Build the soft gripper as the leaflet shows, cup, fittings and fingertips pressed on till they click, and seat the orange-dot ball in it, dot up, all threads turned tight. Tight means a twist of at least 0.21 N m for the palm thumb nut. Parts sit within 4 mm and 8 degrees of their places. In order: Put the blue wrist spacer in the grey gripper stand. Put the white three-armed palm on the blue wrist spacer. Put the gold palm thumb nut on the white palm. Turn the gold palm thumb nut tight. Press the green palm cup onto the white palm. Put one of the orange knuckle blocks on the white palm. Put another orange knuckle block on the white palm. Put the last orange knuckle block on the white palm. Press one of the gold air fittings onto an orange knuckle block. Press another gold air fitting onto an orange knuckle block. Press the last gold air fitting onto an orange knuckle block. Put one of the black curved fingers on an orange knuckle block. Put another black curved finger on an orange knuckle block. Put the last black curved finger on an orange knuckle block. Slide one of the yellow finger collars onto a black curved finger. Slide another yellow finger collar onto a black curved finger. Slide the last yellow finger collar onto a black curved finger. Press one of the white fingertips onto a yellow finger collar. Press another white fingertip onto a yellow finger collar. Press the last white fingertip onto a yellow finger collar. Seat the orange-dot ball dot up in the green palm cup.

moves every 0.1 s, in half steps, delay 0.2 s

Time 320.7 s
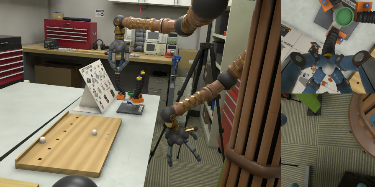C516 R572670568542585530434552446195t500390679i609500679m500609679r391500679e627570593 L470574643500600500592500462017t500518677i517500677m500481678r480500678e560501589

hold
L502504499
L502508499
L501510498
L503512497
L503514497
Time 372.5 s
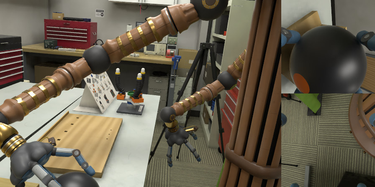C516 R572670568542585530434552446195t500390679i609500679m500609679r391500679e627570593 L460613391578558477559443557142t500583679i582501679m500421679r420501679e463536485

L506430521508502506500e483462542
L510426543513502509500e487458564
L512424571515504510500e491452584
L515432596518504512500e500448600
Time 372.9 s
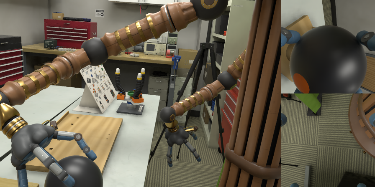C516 R572670568543585530434552446195t500390679i609500679m500609679r391500679e627570593 L460600394576562480562442553142t500583679i582501679m500421679r420501679e460529492

L520442613520504511500e508444608
L521450623520506513500e517446610
L522456627520506513500i480498499e527446609
L522460627520504513500e531442601
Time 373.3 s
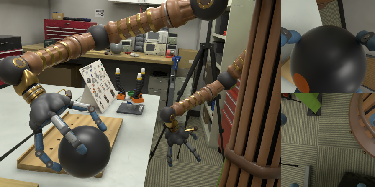C516 R572670568543585530434552446195t500390679i609500679m500609679r391500679e627570593 L463587416568572486570442543142t500583679i582501679m500421679r420501679e460517514

L522464627520504513500e539442599
L522466627520506513500e547440597
L523466629520506513500e551436591
L523464629518506513500e558434587
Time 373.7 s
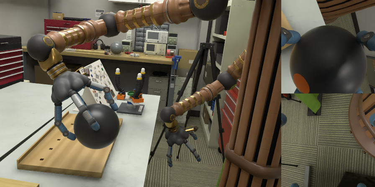C516 R572670568543585530434552446195t500390679i609500679m500609679r391500679e627570593 L467579445558581494578446531142t500583679i581501679m500421679r420501679e468505539

L523464629519506515500e569436586
L523464629519508515500e575434578
L523466629519508515500e582432574
L518474599516506512500
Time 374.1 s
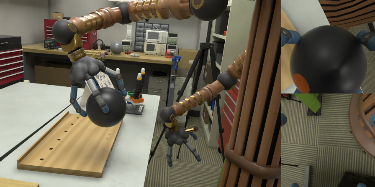C516 R572670568543585530434552446195t500390679i609500679m500609679r391500679e627571593 L472572474548588503586453519142t500583679i581501679m500421679r420501679e482490560

L509486545
hold
L499500496
hold
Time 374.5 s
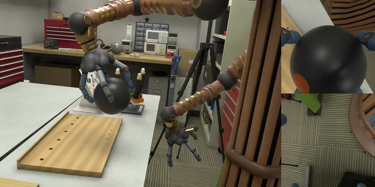C516 R572670568542585530434552446195t500390679i609500679m500609679r391500679e627571593 L474568491541591508590458512142t500583679i581501679m500421679r420501679e496480572

Li481497499r518498499
hold
L505494503
hold
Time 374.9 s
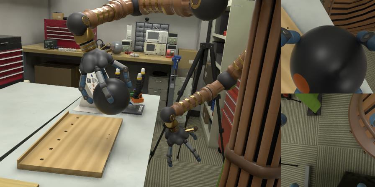C516 R572670568542585530434552446195t500390679i609500679m500609679r391500679e627571593 L474569491542590509590457512142t500582679i581501679m500421679r420501679e495480572

hold
hold
L511484553509504508500
L521470608515506516500r518497499
L527464632516508518500e618438562
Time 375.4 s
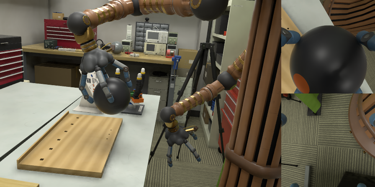C516 R572670568542585530434552446195t500390679i609500679m500609679r391500679e627571593 L474568491542590509590457512142t500582679i581500679m500420679r420501679e495479572

L527464630516510518500e618436549
L524466626516510518500e622440540
L521466625516508518500e623446529
L521466625518508520500e624450520
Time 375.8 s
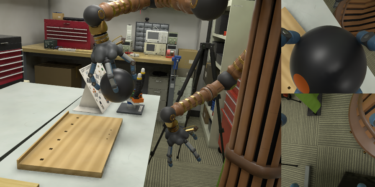C516 R573670569543585530434552446195t500390679i609500679m500609679r391500679e627570593 L478562518530594516595469502142t500582679i581500679m500420679r420501679e519467584

L524466626518508520500e627456513
L524466628516508518500e629462507
L524466628514510521500e626468497
L524466626514510521500e622474490
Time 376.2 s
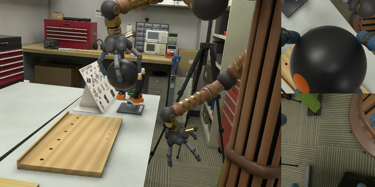C516 R572670568543585530434552446195t500390679i609500679m500609679r391500679e627570593 L482555546518595526598484493142t500582679i581500679m500420679r420501679e548456589

L524466626514508521500e614482484
L522468627514508521500e607490482
L522468627515508523500m501518499e600496478
L522468627515508523500e591502476
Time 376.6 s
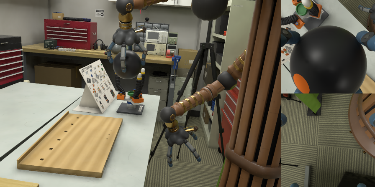C516 R572670568542585530434552446195t500390679i609500679m500609679r391500679e627571593 L487549575505594534599500485142t500582679i581500679m500420679r420501679e575450587

L522470627515508523500e585516478
L521476629513508523500e571524480
L521482629513508523500e562530482
L521500625513508523500m501517499e552546487
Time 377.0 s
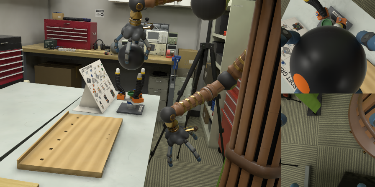C516 R572670568542585530434552446195t500390679i609500679m500609679r391500679e627570593 L491542604493590543596517480142t500582679i581500679m500421679r420501679e596450582

L520522613513508523500e541560492
L512552578510506520500e531578499
L505576538508504514500e514582504
L501580510507502509500e504572505
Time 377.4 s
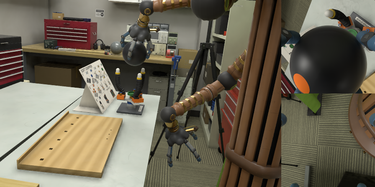C516 R573670568542586530434552446195t500390679i609500679m500609679r391500679e627571593 L496543632481584550591535476142t500582679i581501679m500421679r420501679e609459578

L498568499e493558506
Re498496499 L496548495e491542507
L498534494e495532506
L501514496e493516504
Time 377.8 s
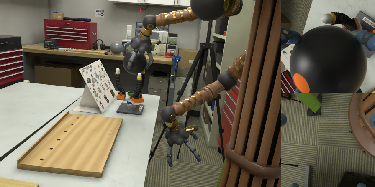C516 R572670568542586530434552446195t500390679i609500679m500609679r391500679e627572593 L496559638477581554588541476142t500582679i581501679m500421679r420501679e611473579

L500508494e493510504
Le494502502
L499496498
hold
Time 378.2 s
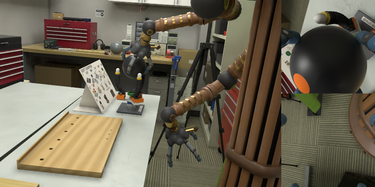C516 R573670568542585530434552446195t500390679i609500679m500609679r391500679e627570592 L496564637477581554588542476142t500583679i581501679m500421679r420501679e611478579

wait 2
L499498496
L498498494
L498498494
hold
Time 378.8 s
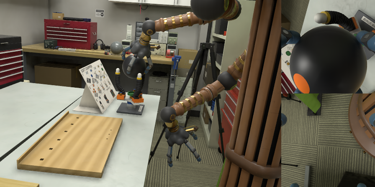C516 R573670568542586530434552446195t500390679i609500679m500609679r391500679e627571593 L496564637477581554588542476142t500583679i581501679m500421679r420501679e611477579

hold
L501500498
L499512498496500499500
L496526499493500496500
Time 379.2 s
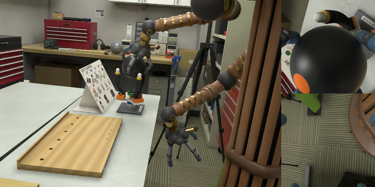C516 R573670568542585530434552446195t500390679i609500679m500609679r391500679e627571593 L496564637477581554588542476142t500583679i581501679m500421679r420501679e611478579

L496538499494500495500
L497548497497500497500e478520510
Re498498501 L499554498498500499500
L501554498
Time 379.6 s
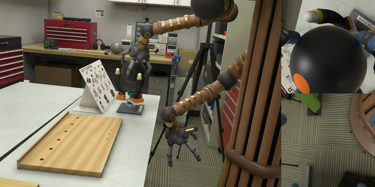C516 R572670568542586530434552446195t500390679i609500679m500609679r391500679e627571593 L495572637479584550589538474142t500583679i581501679m500421679r420501679e608480581

L501548498
L500546494
L499532496
L501522498
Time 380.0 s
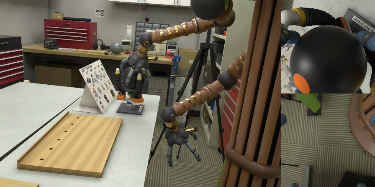C516 R573670568542585530434552446195t500390679i609500679m500609679r391500679e627570593 L495583637479585549589537474142t500583679i581501679m500421679r420501679e606487581

L501510498
L501500498
hold
hold
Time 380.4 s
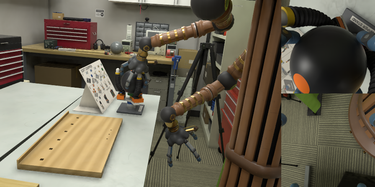C516 R573670568542585530434552446195t500390679i609500679m500609679r391500679e627570593 L495589637479584549589538474142t500582679i581501679m500421679r420501679e605491581

L499500498t500495501i486498500m500513500r513497500
Lt500498500i495499500m500504500r505499500
Lt500501500i501500500m500499500r499500500
Lt500501500i501500500m500499500r499500500
Lt500502500i501500500m500498500r498500500
Lt500502500i502500500m500498500r498500500
Lt500502500m500498500r498500500
hold
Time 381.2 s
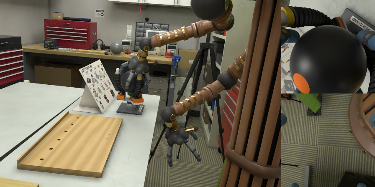C516 R573670568542585530434552446195t500390679i609500679m500609679r391500679e627570593 L495589637479584549589538474146t500585679i584501679m500419679r418501679e605492581

L501496498m500498500
L504488493t500499500i500499500r499499500
L506478486
L507466481
L509456481
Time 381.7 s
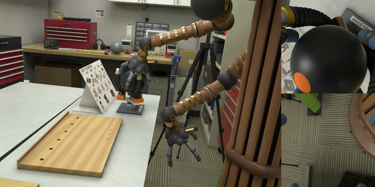C516 R573670568542585530434552446195t500390679i609500679m500609679r391500679e627570593 L495588637479584549589538474150t500586679i585501679m500416679r416501679e606491581

L506444486e504460501
L502432493e501452502
Re498498501 L501420496e502444501
Re498504501 L502412491e506440498
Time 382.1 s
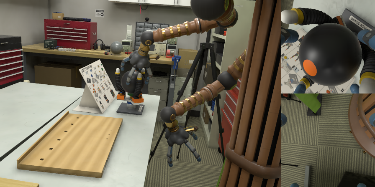C516 R573670568542585530434552446195t500390679i609500679m500609679r391500679e627571593 L497578633479584550589538474150t500586679i585500679m500416679r416500679e609485580

L511416472e510444491
Re500498500 L518424455e521448486
L521438450e520458484
L518446453
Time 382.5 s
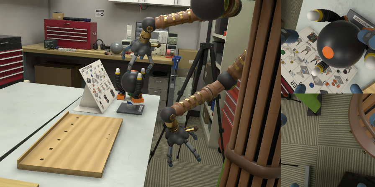C516 R572670568542585530434552446195t500390679i609500679m500609679r391500679e627571593 L497563632479584550589538474150t500585679i585500679m500416679r416500679e612472579

L516462460
L512466469
L509474474
L507480479
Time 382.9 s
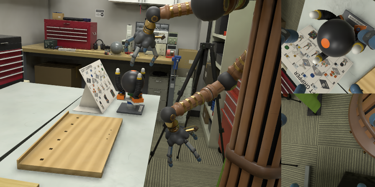C516 R573670568542585530434552446195t500390679i609500679m500609679r391500679e627571593 L502548620479584550589538474150t500585679i585500679m500416679r416500679e617464574

hold
hold
L499498498
hold
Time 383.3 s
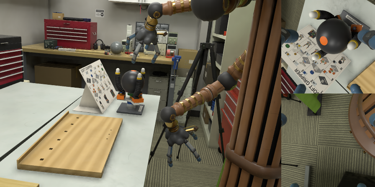C516 R573670568542585530434552446195t500390679i609500679m500609679r391500679e627571593 L503544617479584549589538474150t500585679i585500679m500416679r416500679e619461573

hold
hold
L501482498t500494499i494500500m500506500r505500500
L502466499500502500500t500488499i488500500m500511500r511500500e498476499
L502458508492510502500t500489500i487500500m500512500r511500500e492472500
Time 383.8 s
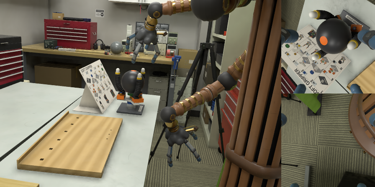C516 R573670568542585530434552446195t500390679i609500679m500609679r391500679e627571593 L503544617479584549589538474150t500585679i585500679m500416679r416500679e619461573

L502460522485520504500t500492500i488500500m500512500r512500500e488478503
L505476546477528509500i488500500m500512500r512500500e482496509
L507496567474536510500t500496500i488500500m500512500r512500500
L510514578471542508500t500492500i488500500m500512500r512500500
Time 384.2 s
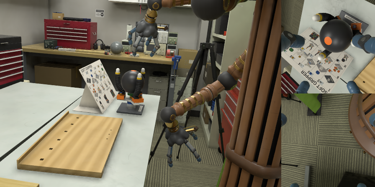C516 R573670568542585530434552446195t500390679i609500679m500609679r391500679e627571593 L504536620482588545584537461122t500572679i570500679m500430679r430500679e618456572

L512524584469544507500t500488500i488500500m500512500r512500500
L512532584470546504500t500488500i488500500m500512500r512500500e445532534
L511536580471548500500t500488500i488500500m500512500r513500500
L509538576472548498500t500488500i488500500m500512500r513500500
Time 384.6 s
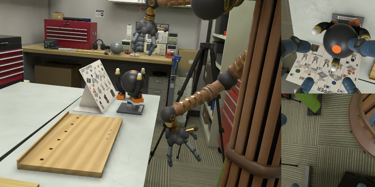C516 R573670569542586530434552446195t500390679i609500679m500609679r391500679e627570593 L506540638488595527564529429097t500561679i555500679m500445679r445500679e612461577

L508542571476546496500t500488500i488500500m500512500r513500500
L508544556480542495500t500488500i488500500m500512500r513500500
L506544542484536494500t500488500i489500500m500511500r507500500e435530521
L505542524488528495500t500488500i495500500m500506500r506500500e443526519
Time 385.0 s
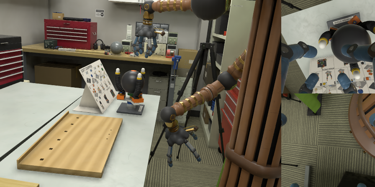C516 R573670568542586530434552446195t500390679i609500679m500609679r391500679e627570593 L508550655496600509534510406067t500546679i540500679m500460679r460500679e597469585

L503540510493520496500t500496500m500502499r503500499e460524512
L501532502499512496500t500497498i493500497m500507497r509500497
L500522500t500498500i497500500m500502500r502500500
L499512498t500497499i497500499m500503499r503500499
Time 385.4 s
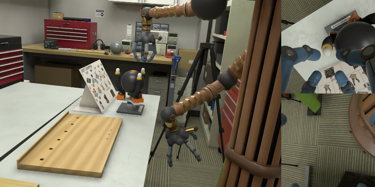C516 R573670568542586530434552446195t500390679i609500679m500609679r391500679e627570593 L509559660500600499515499401047t500535679i533500679m500468679r468500679e586475588

Lt500494498i493500497m500507497r507500497
Lt500499501i501500501m500499501r499500501
L501498496t500500501i499500500m500500501r501500500
L501494496t500500499i498500499m500502499r502500499
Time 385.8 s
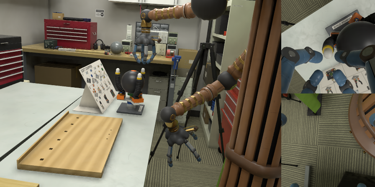C516 R573670568542586530434552446195t500390679i609500679m500609679r391500679e627570593 L509562660500600500514500401036t500530677i526500676m500474676r474500677e585476589

L499474498t500504500i504500500m500496500r496500500
L501450496t500516501i518500502m500483501r482500502
L507432488t500523501i527500502m500473502r473500502e505464496
L513424482t500518500i522500501m500478501r477500501e511458495
